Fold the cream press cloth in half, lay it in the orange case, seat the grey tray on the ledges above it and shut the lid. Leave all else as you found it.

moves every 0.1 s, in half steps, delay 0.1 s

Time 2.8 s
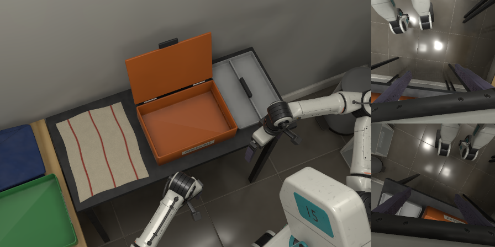C565 R580871401500600500423500437128e652815416 L508879348500600500423500436128e475828283

hold
B504500500
B514500500
B528500500
B541500499
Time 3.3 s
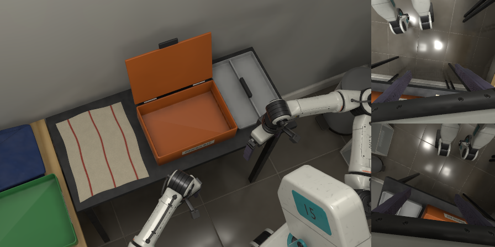C565 R577871404500600500423500437128e651815418 L506879351500600500423500437128e473828285

B551500499
B557500499
B560500499
B560500499
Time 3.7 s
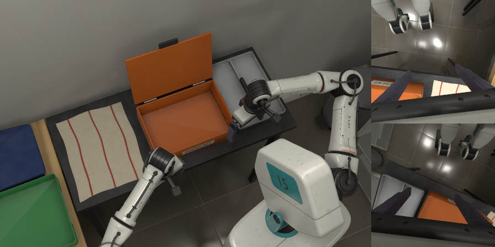C565 R563871422500600500423500437128e638815434 L492879369500600500423500437128e460828301

B555500499
B548500499
B537500500
B525500500
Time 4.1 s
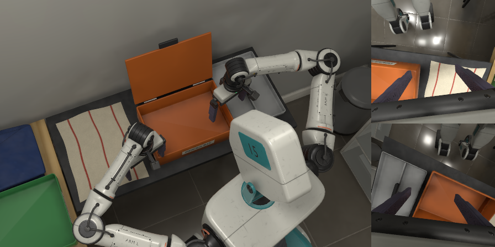C565 R548871440500600500422500437128e623815453 L477879388500600500422500437128e444828321

B511500500
hold
hold
R485502496500508500496 L491500502502508501496 B501500500
